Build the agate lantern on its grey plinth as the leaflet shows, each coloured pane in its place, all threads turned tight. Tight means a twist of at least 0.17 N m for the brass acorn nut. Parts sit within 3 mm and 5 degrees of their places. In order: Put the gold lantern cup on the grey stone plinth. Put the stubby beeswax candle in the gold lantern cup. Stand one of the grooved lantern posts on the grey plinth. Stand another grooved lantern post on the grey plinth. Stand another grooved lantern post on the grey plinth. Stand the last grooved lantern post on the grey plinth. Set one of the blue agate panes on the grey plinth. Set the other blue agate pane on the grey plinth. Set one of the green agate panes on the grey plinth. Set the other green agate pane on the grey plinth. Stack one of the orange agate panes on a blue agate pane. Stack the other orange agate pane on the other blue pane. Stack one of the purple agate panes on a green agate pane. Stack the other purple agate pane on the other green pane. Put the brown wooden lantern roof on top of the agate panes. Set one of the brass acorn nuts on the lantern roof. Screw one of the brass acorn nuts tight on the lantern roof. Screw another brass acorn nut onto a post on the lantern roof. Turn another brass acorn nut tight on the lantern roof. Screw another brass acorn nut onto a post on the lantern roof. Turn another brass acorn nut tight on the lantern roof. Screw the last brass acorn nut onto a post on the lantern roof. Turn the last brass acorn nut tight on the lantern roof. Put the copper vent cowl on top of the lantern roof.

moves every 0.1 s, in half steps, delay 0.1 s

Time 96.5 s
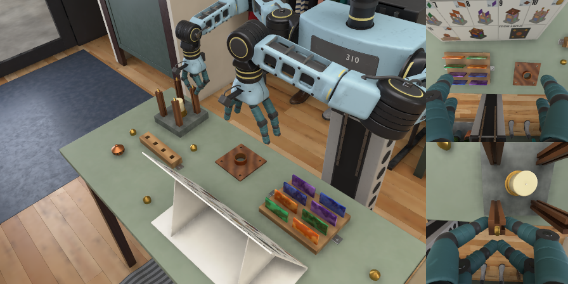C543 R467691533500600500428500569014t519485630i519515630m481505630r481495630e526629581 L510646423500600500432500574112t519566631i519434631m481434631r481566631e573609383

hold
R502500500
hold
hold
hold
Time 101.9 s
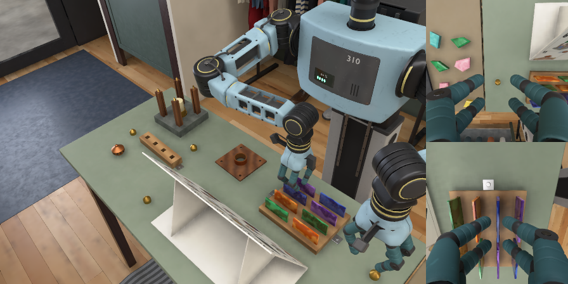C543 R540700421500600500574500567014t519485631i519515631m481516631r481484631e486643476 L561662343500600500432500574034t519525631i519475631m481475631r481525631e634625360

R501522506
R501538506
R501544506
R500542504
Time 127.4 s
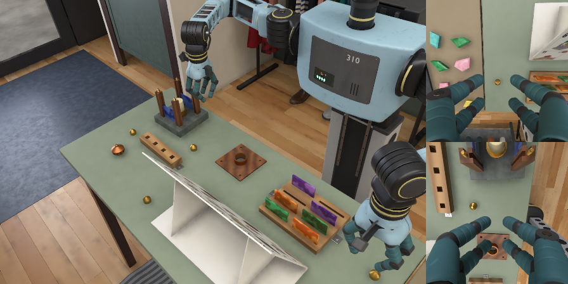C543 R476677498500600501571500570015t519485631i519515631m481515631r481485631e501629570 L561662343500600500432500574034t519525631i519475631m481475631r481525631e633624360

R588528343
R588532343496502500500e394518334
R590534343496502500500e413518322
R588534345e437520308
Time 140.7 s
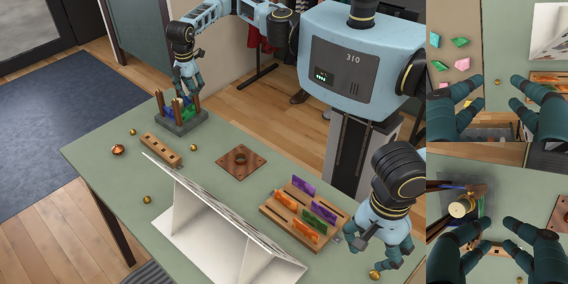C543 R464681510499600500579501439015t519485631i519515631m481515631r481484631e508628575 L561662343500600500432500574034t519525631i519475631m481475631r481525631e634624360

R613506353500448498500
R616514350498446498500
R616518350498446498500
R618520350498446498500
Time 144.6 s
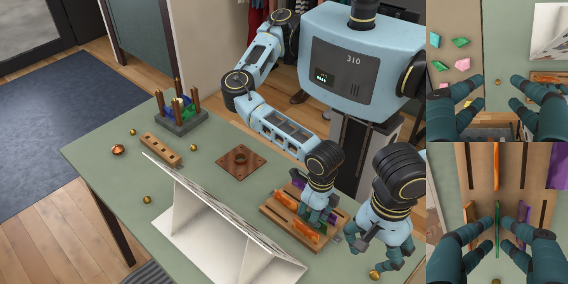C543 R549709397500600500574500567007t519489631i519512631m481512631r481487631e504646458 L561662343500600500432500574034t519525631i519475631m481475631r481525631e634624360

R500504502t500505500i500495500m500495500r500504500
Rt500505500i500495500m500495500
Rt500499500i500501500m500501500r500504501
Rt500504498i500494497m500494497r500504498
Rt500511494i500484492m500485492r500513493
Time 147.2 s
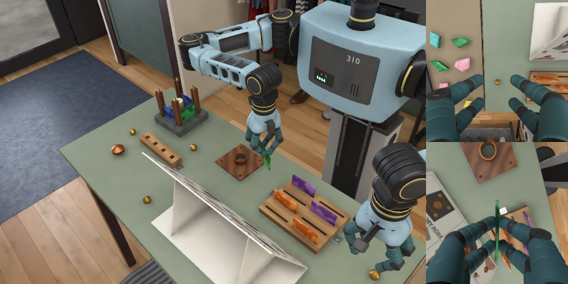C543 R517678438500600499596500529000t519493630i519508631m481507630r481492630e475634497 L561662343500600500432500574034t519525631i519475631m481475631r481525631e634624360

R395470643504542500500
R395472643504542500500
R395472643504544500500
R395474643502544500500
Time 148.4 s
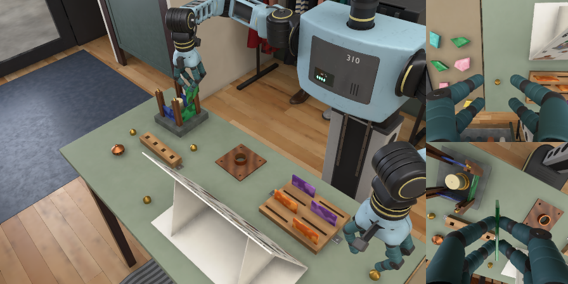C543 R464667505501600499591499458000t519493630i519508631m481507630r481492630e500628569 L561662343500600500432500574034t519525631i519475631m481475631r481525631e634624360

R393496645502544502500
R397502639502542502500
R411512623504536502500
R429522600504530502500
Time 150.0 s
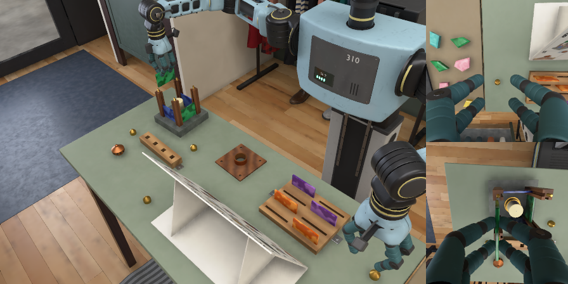C543 R439673537500600500571500430000t519493630i519508631m481507630r481492630e506627574 L561662343500600500432500574034t519525631i519475631m481475631r481525631e634624360

hold
R504498500
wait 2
R504500500
R504506500500498500500
R506510499500496500500
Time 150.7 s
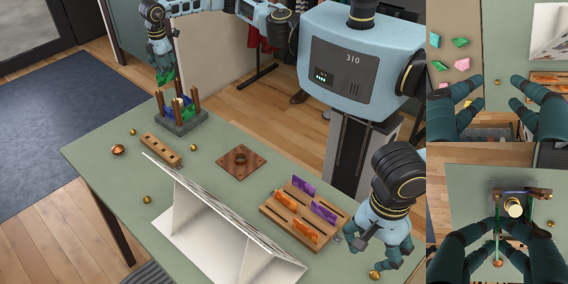C543 R440673537500600500571500430000t519493630i519508631m481507630r481492630e506627574 L561662343500600500432500574034t519525631i519475631m481475631r481525631e634624360

R506512499
R504512500
R504512500e498508500
R502512500
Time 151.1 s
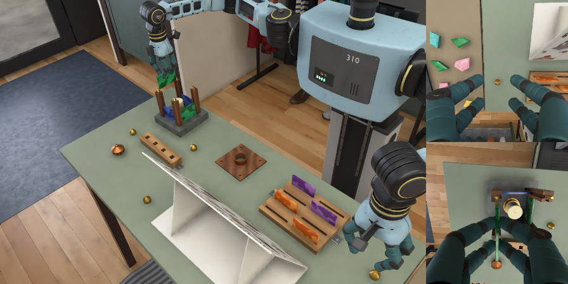C543 R440675537500600500573500431000t519493630i519508631m481507630r481492630e507627574 L561662343500600500432500574034t519525631i519475631m481475631r481525631e634624360

R502512500
R502510500
hold
hold
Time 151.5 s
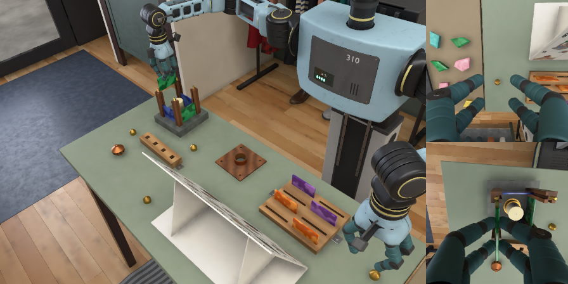C543 R440677537500600500573500431000t519493630i519508631m481507630r481492630e507628574 L561662343500600500432500574034t519525631i519475631m481475631r481525631e634624360

hold
R502500500
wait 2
Rt501515493i499475485m499477487r499523486
R504500500
R504512500
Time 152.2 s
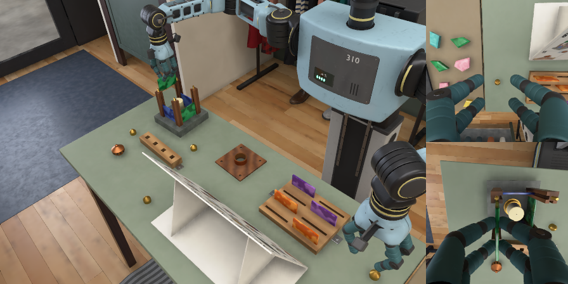C543 R440677537500600500573500431000t519493630i519508631m481507630r481492630e507628574 L561662343500600500432500574034t519525631i519475631m481475631r481525631e634624360

R504530500
R502558500
R502582500
R504598502
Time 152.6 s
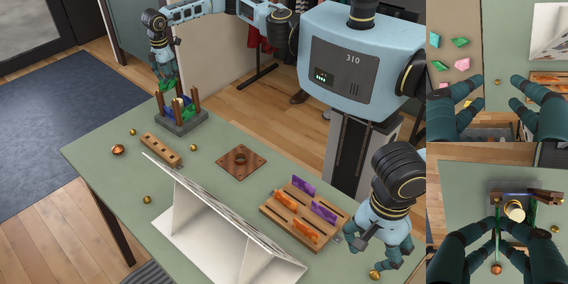C543 R440682537500600500573500431000t519493631i519508631m481507630r481492630e507628574 L561662343500600500432500574034t519525631i519475631m481475631r481525631e634624360

R504600502
R504586500
R504566500
R504542500
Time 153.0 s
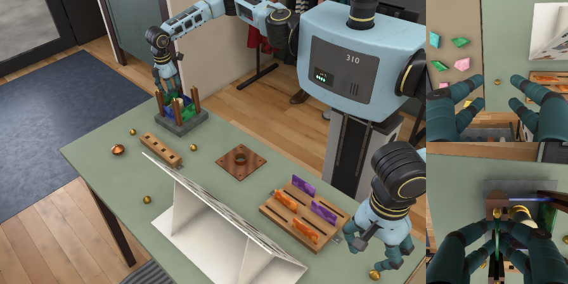C543 R440697537501600500573500431000t519493631i519508631m481507630r481492630e506628573 L561662343500600500432500574034t519525631i519475631m481475631r481525631e634624360

R504524500
R502510500
hold
hold
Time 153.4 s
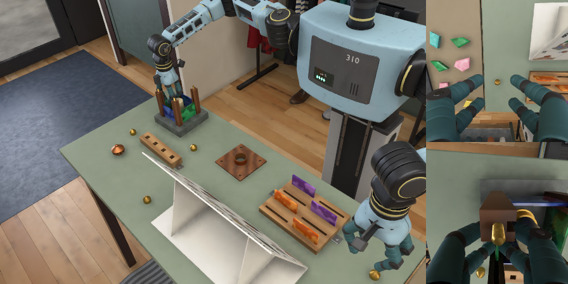C543 R440703537500600500573500431000t519493631i519508631m481507630r481492630e505628573 L561662343500600500432500574034t519525631i519475631m481475631r481525631e634624360

hold
Rt500511495i500480489m500482491r500518490
R502496500t500504498i500493497m500494497r500506497
Rt500499500i500501500m500501500r500499500
Rt500497500i500503500m500503500r500497500
R504496500t500495500i500505500m500505500r500495500
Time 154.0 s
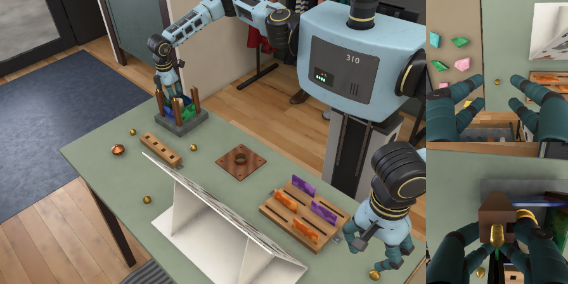C543 R440703537500600500573500431002t519491631i519510631m481509631r481490630e505628573 L561662343500600500432500574034t519525631i519475631m481475631r481525631e634624360

hold
Rt500497500r500498500
hold
hold
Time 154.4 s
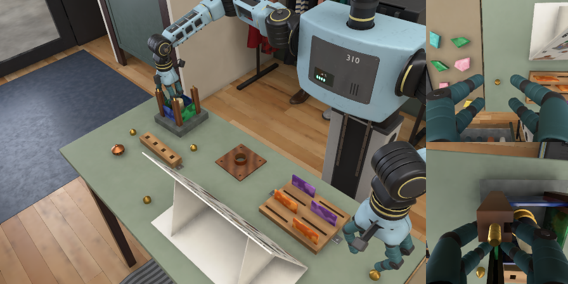C543 R440703537500600500573500431011t519487631i519514631m481513631r481487630e505628573 L561662343500600500432500574034t519525631i519475631m481475631r481525631e634624360

R502482500
R502460500t500498500i500501500m500502500r500499500e506506505
R502420500r500498500
R504390498500498500500t499498500i500501500m500502500
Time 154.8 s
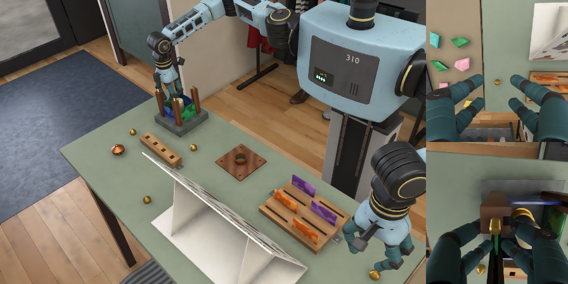C543 R440699537500600500573500431012t519486631i519514631m481514631r481486630e506628573 L561662343500600500432500574034t519525631i519475631m481475631r481525631e634624360

R513380487500494500500i500501500
R527390468500488500500r500499501
R552414432500476500500
R577440398500464498500e494502497
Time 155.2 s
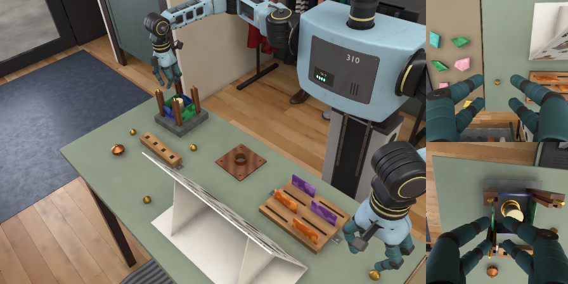C543 R442682534499600500575501434015t518484631i519515631m481515631r481485631e508627574 L561662343500600500432500574034t519525631i519475631m481475631r481525631e634624360

R598466374500456498500e483506490
R609486361500450498500e471508483
R613502355498448498500
R615512354498448498500
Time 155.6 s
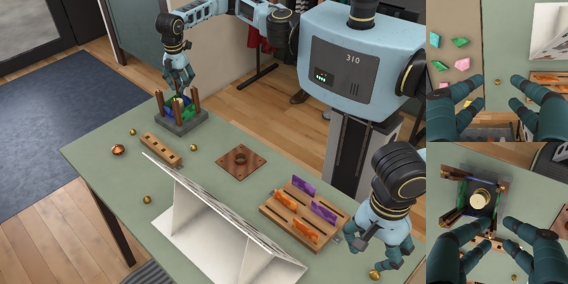C543 R457676514499600501589501454015t518484631i519515631m481515631r481484631e506628574 L561662343500600500432500574034t519525631i519475631m481475631r481525631e633624360

R617520354498448498500
R618524352498446498500
R618528352498446498500
R617532354498448498500
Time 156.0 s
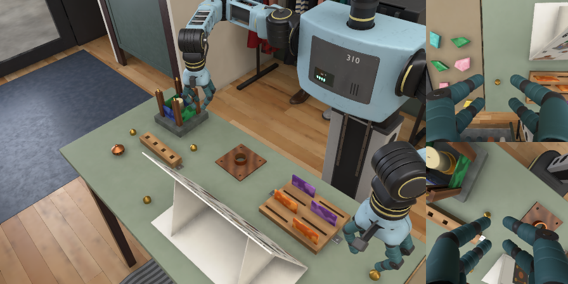C543 R477680488499600501599501485015t518484631i519515631m481515631r481484631e492630562 L561662343500600500432500574034t519525631i519475631m481475631r481525631e633624360

R617534354498448498500e400526359
R617536354498448498500e410530335
R617538354498448498500e426530319
R617538356498448498500e447528307
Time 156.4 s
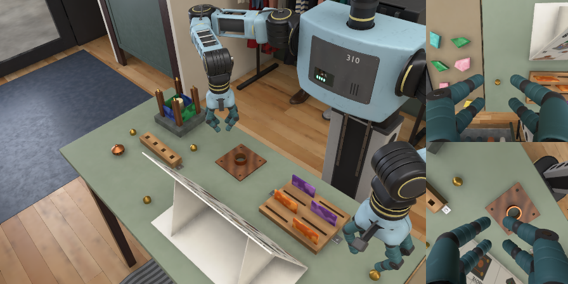C543 R495685464499600501599501513015t518484631i519515631m481515631r481484631e476634537 L561662343500600500432500574034t519525631i519475631m481475631r481525631e634624360

R617540356496448498500
R615542356496448498500
R615544356496448498500
R615544358498450500500
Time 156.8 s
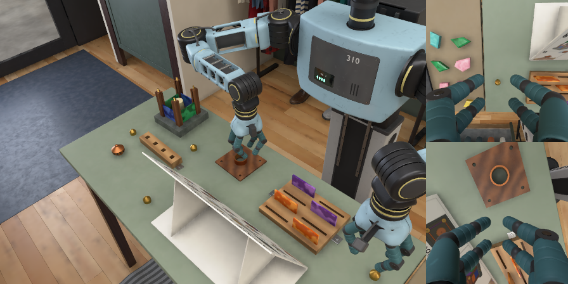C543 R510691444500600501593500537015t518484631i519515631m481515631r481484631e473638514 L561662343500600500432500574034t519525631i519475631m481475631r481525631e634624360

R610544365496452500500
R603540377496454500500
R583532401496464500500
R560524431496474500500
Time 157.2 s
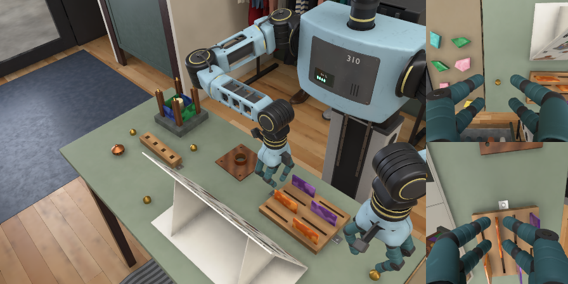C543 R528699420500600502579499562015t518484631i519515631m481515631r481484631e482643481 L561662342500600500432500574034t519525631i519475631m481475631r481525631e634624360

R536514461496484500500
hold
hold
R504502500
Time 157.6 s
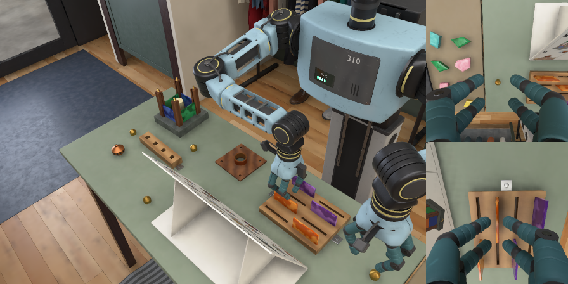C543 R532700415499600501574500567015t518484631i519515631m481515631r481484631e486644476 L561662343500600500432500574034t519525631i519475631m481475631r481525631e634624360

hold
R502500502
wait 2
R498498504
R497500506
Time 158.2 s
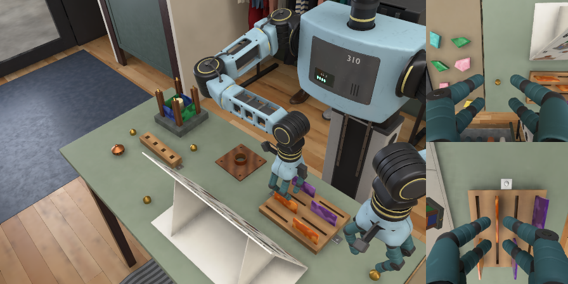C543 R533700415500600500574500567015t518484631i519515631m481515631r481484631e486644475 L561662343500600500432500574034t519525631i519475631m481475631r481525631e634624360

hold
hold
hold
R500510504
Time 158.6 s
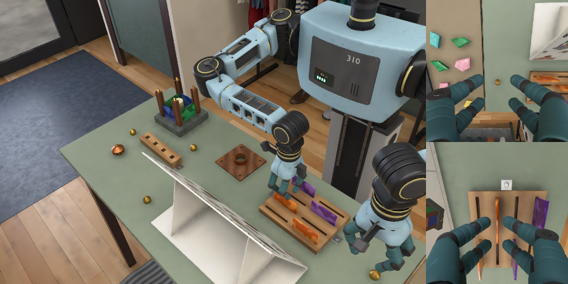C543 R532701415500600500574500567015t518484631i519515631m481515631r481484631e486644476 L561662343500600500432500574034t519525631i519475631m481475631r481525631e634624360

R500522504
R500538504
R500544504
R502542502
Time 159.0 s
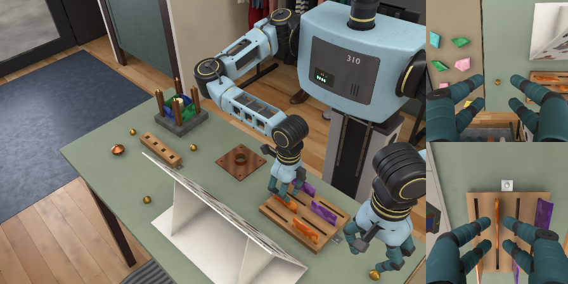C543 R532705415500600500574500567015t518484631i519515631m481515631r481484631e486645476 L561662343500600500432500574034t519525631i519475631m481475631r481525631e634624360

R500532502t500505500i500495500m500496500r500506500
R500520502
R500512504i500495500m500496500r500506500
R502508504t500505500i500495500m500495500r500506500
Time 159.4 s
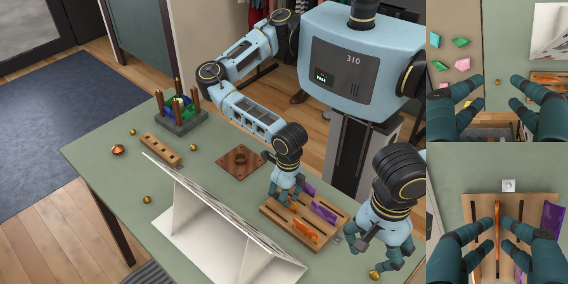C543 R532710415500600500574500567006t518489631i519511631m481512631r481489631e487648476 L561662343500600500432500574034t519525631i519475631m481475631r481525631e634624360

Rt500505500i500495500r500506500
Rt500505500i500497500m500495500r500501500
Rt500502498i500494497m500495498r500506497
Rt500508495i500484492m500486493r500516492
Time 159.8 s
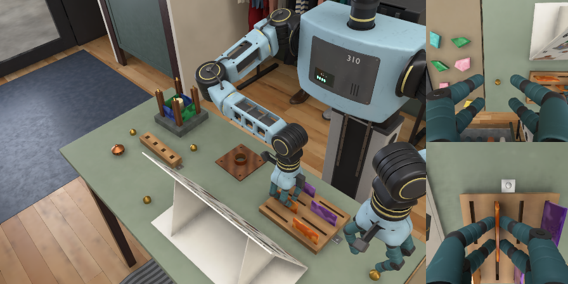C543 R533710415500600500574500567002t518492632i519510632m481510632r481491632e487648476 L561662343500600500432500574034t519525631i519475631m481475631r481525631e634624360

Rt500514492i500476486m500478487r500524486
R500500502t500516492i500476486m500476486r500526485
Rm500477487r500525485
R500498502
R500492502
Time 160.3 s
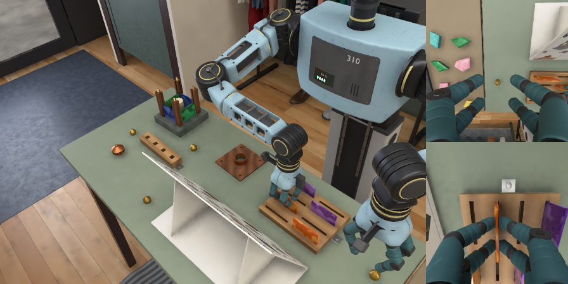C543 R533711415500600500574500567000t518493630i519508631m481508630r481493631e487648476 L561662343500600500432500574034t519525631i519475631m481475631r481525631e634624360

R500484502t500514493
R500466504
R497454506
R489454515
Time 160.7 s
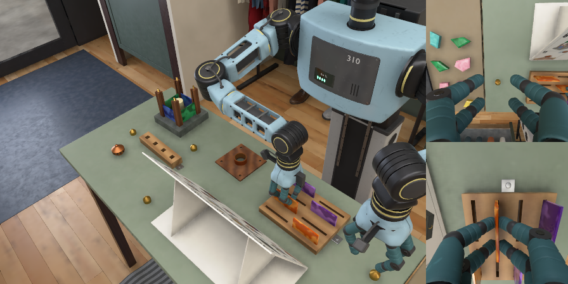C543 R532708415500600500574500567000t518492630i519508631m481508630r481493631e486647476 L561662343500600500432500574034t519525631i519475631m481475631r481525631e634624360

R475462530
R451460558
R426454586500498498500
R406444610
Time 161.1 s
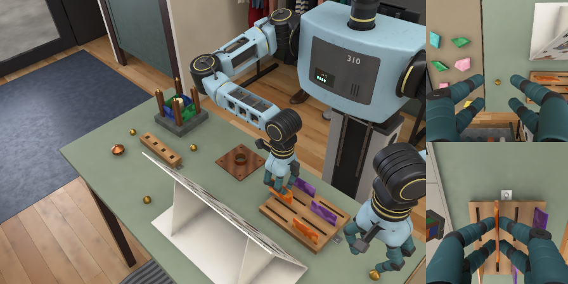C543 R528701421500600499574501567000t518492630i519508631m481508630r481493631e483644481 L561662342500600500432500574034t519525631i519475631m481475631r481525631e634624360

R394440625
R388438633502498500500
R385438636e478456677
R385438636
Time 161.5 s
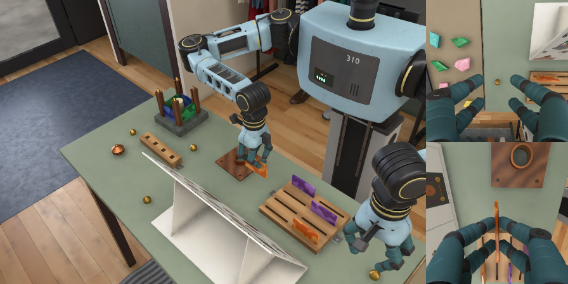C543 R508690442501600499573501568000t518492630i519508631m481508630r481493631e473638511 L561662343500600500432500574034t519525631i519475631m481475631r481525631e634624360

R385440636504498500500
R385440638
R385442638502496500500
R385442638
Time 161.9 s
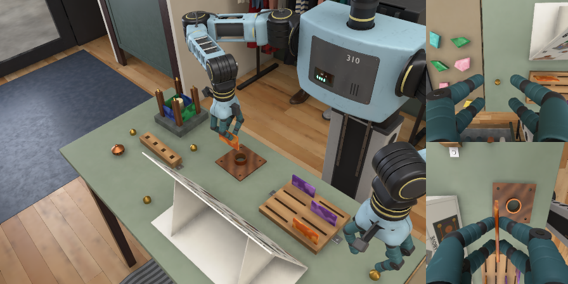C543 R492682461501600499573500569000t518492630i519508631m481508630r481493631e475633533 L561662343500600500432500574034t519525631i519475631m481475631r481525631e634624360

R385444638
R383446638
R383450638504498502500
R381454640
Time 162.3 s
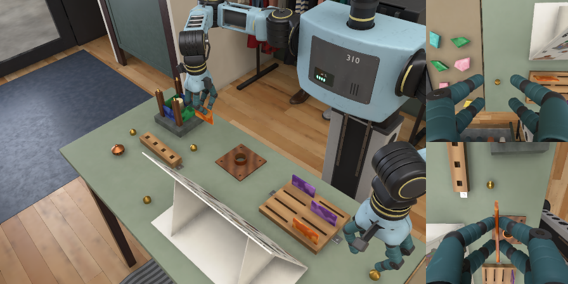C543 R470672485501600499572500570000t518492630i519508631m481508630r481493631e489629559 L561662343500600500432500574034t519525631i519475631m481475631r481525631e634624360

R381458642502496502500
R381466642
R383476640e528502527
R399498623e517504516
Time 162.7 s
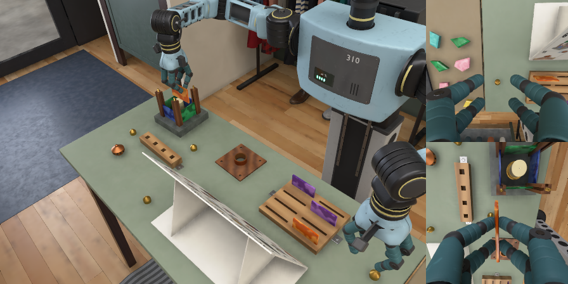C543 R453667504501600499571500571000t518492630i519508631m481508630r481493631e495628566 L561662343500600500432500574034t519525631i519475631m481475631r481525631e634624360

R419518601e509506509
R448536568
R473542538502498502500
R490534517
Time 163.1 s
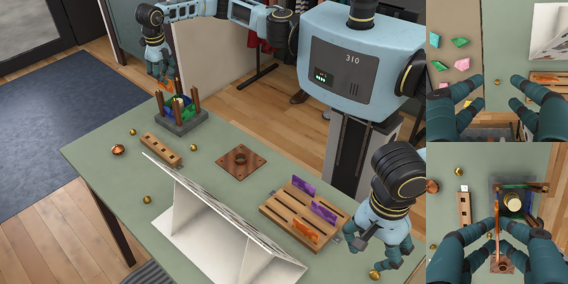C543 R441670519501600499571500571000t518492630i519508631m481508630r481493631e498629568 L561662343500600500432500574034t519525631i519475631m481475631r481525631e634624360

hold
hold
hold
hold
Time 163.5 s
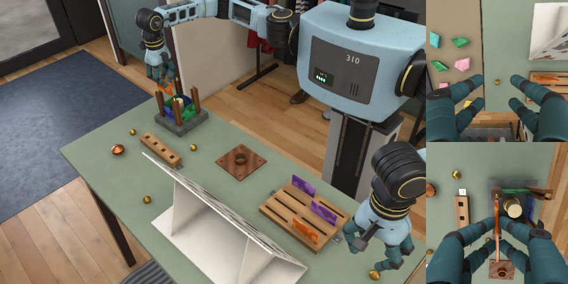C543 R440673521500600500570500571000t518492630i519508631m481508630r481493631e499629569 L561662343500600500432500574034t519525631i519475631m481475631r481525631e634624360

hold
hold
R502498498
R504498496
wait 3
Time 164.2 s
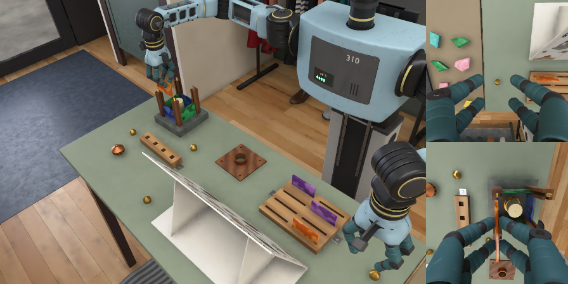C543 R440673520500600500570500572000t518492630i519508631m481508630r481493631e499629569 L561662343500600500432500574034t519525631i519475631m481475631r481525631e634624360

hold
R502500500500502500500m500477486
R502506502
R502510502502504500500
R502512502
R502512502
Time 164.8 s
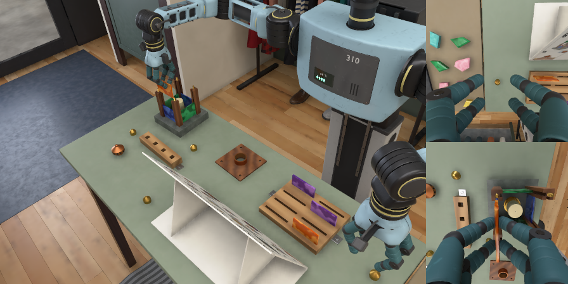C543 R440674520500600500571500570000t518492630i519508631m481508630r481493631e499629569 L561662343500600500432500574034t519525631i519475631m481475631r481525631e634624360

R504512500
R504512500
R504512500
R502510500
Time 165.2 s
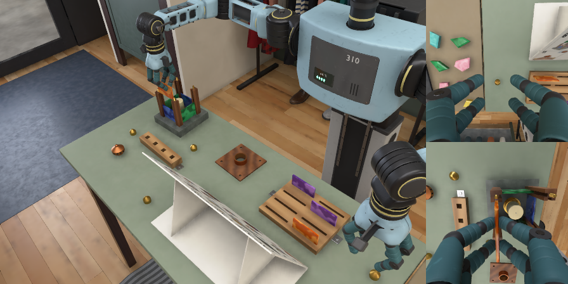C543 R440677520500600500571500570000t518492630i519508631m481508630r481493631e499629569 L561662343500600500432500574034t519525631i519475631m481475631r481525631e634624360

R502506500
hold
hold
hold
R502510500
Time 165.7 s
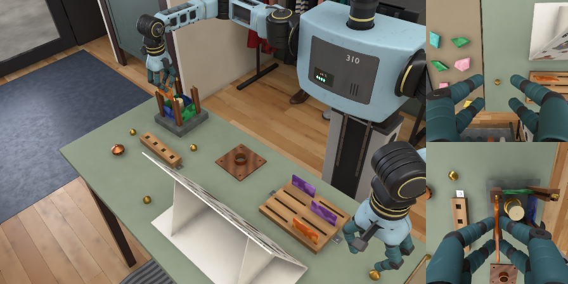C543 R440678520500600500571500570000t518492630i519508631m481508630r481493631e499629569 L561662343500600500432500574034t519525631i519475631m481475631r481525631e634624360

R502522502
R502542502
R504556502
R504554500
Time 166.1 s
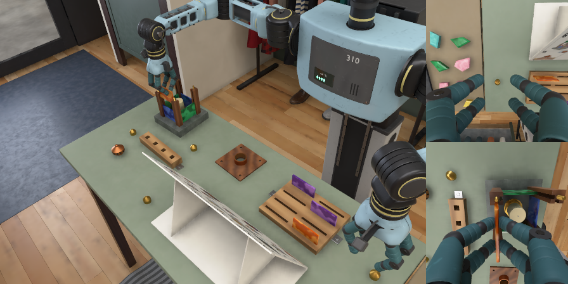C543 R440682520500600500571499570000t518492630i519508631m481508630r481493631e499629569 L561662343500600500432500574034t519525631i519475631m481475631r481525631e634624360

R504544500
R502530500
R502518500
hold
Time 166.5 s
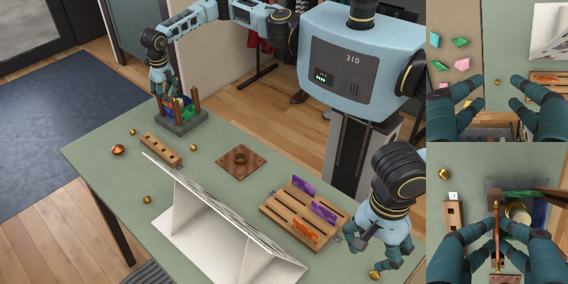C543 R440690520500600500571499570000t518492630i519508631m481508630r481493631e499629569 L561662343500600500432500574034t519525631i519475631m481475631r481525631e634624360

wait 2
Rt500510495i500482490m500482490r500519489
R502496500t500503499i500494497m500494497r500507497
Rt500499500i500501500m500501500r500499500
Rt500497500i500503500m500503500r500497500
